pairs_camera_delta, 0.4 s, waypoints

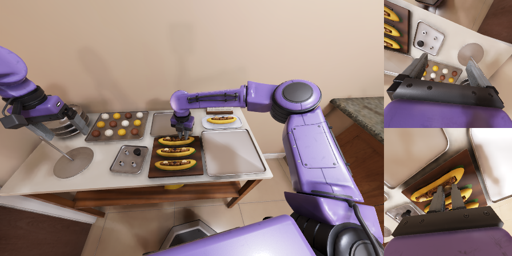R -41 37 641, 0 66 75, 96 22 -19, 20. L -407 16 422, 0 67 74, -98 16 -15, 94. Base. Camera 590, 0 -67 -74

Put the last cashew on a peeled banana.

R: position x=-2 y=+3 z=+6 rotation rx=-0.4 ry=+4.6 rz=+5.1 grip=-1 | L: position x=+1 y=-1 z=+0 | base forward=-1 left=+0 turn_left=+0.0
